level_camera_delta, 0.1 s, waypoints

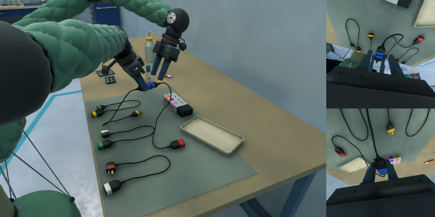R -83 366 759, 37 91 21, -49 0 87, 29. L -28 333 791, -37 91 -21, 50 0 -87, 47. Camera 532, -1 53 85, 100 1 0

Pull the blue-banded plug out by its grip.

R500500500500500500471 L490523493500500500500
